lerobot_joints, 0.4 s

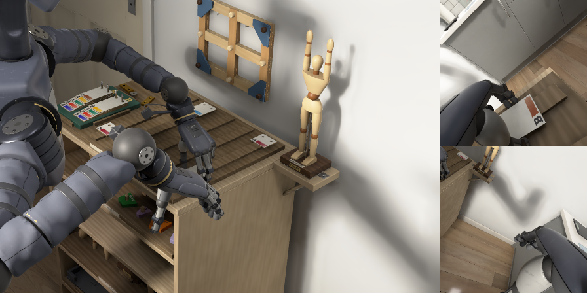R joints 108 108 -83 137 -83 74 -169, 341 -360 257, 0 0 -100, 94 34 0, 96, tips 15 -12 123, 21 106 124, 4 106 125, -13 107 122, -28 104 102. L joints 57 52 -76 113 71 -50 -5, 462 118 30, 0 0 -100, -45 89 0, 60, tips 15 -9 125, 24 -84 126, 6 -84 125, -10 -40 66, -22 -39 59. Torso joints 644. Base. Camera 126 -1453 1109, 21 82 -53, 97 -23 4
{"right_j1.pos": 107.8, "right_j2.pos": 107.9, "right_j3.pos": -83.1, "right_j4.pos": 137.4, "right_j5.pos": -83.1, "right_j6.pos": 73.6, "right_j7.pos": -168.5, "right_grip.pos": 100, "right_thumb_x.pos": 15.0, "right_thumb_y.pos": -12.0, "right_thumb_z.pos": 123.1, "right_index_x.pos": 21.1, "right_index_y.pos": 105.6, "right_index_z.pos": 124.2, "right_middle_x.pos": 4.0, "right_middle_y.pos": 106.3, "right_middle_z.pos": 125.3, "right_ring_x.pos": -12.5, "right_ring_y.pos": 106.7, "right_ring_z.pos": 121.6, "right_little_x.pos": -28.2, "right_little_y.pos": 104.4, "right_little_z.pos": 102.2, "left_j1.pos": 57.5, "left_j2.pos": 52.4, "left_j3.pos": -76.0, "left_j4.pos": 113.4, "left_j5.pos": 70.7, "left_j6.pos": -49.5, "left_j7.pos": -5.5, "left_grip.pos": 63, "left_thumb_x.pos": 14.8, "left_thumb_y.pos": -8.9, "left_thumb_z.pos": 124.6, "left_index_x.pos": 23.7, "left_index_y.pos": -84.2, "left_index_z.pos": 125.6, "left_middle_x.pos": 6.4, "left_middle_y.pos": -83.9, "left_middle_z.pos": 125.4, "left_ring_x.pos": -10.2, "left_ring_y.pos": -40.4, "left_ring_z.pos": 65.8, "left_little_x.pos": -21.6, "left_little_y.pos": -39.4, "left_little_z.pos": 59.5, "t1.pos": 643.5, "forward.pos": 0.0, "left.pos": 0.0, "turn_left.pos": 0.0}

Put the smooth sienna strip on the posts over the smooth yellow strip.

{"right_j1.pos": 107.8, "right_j2.pos": 107.8, "right_j3.pos": -83.1, "right_j4.pos": 137.4, "right_j5.pos": -83.1, "right_j6.pos": 73.6, "right_j7.pos": -168.5, "right_grip.pos": 100, "right_thumb_x.pos": 14.9, "right_thumb_y.pos": -12.0, "right_thumb_z.pos": 123.1, "right_index_x.pos": 21.1, "right_index_y.pos": 105.6, "right_index_z.pos": 124.3, "right_middle_x.pos": 3.9, "right_middle_y.pos": 106.3, "right_middle_z.pos": 125.3, "right_ring_x.pos": -12.6, "right_ring_y.pos": 106.7, "right_ring_z.pos": 121.6, "right_little_x.pos": -28.2, "right_little_y.pos": 104.3, "right_little_z.pos": 102.2, "left_j1.pos": 57.5, "left_j2.pos": 52.3, "left_j3.pos": -76.0, "left_j4.pos": 113.4, "left_j5.pos": 70.7, "left_j6.pos": -49.6, "left_j7.pos": -5.5, "left_grip.pos": 53, "left_thumb_x.pos": 14.8, "left_thumb_y.pos": -11.9, "left_thumb_z.pos": 124.6, "left_index_x.pos": 23.7, "left_index_y.pos": -79.2, "left_index_z.pos": 125.6, "left_middle_x.pos": 6.4, "left_middle_y.pos": -77.8, "left_middle_z.pos": 125.5, "left_ring_x.pos": -10.3, "left_ring_y.pos": -40.0, "left_ring_z.pos": 65.4, "left_little_x.pos": -21.4, "left_little_y.pos": -39.5, "left_little_z.pos": 59.5, "t1.pos": 643.5, "forward.pos": 0.0, "left.pos": 0.0, "turn_left.pos": 0.0}
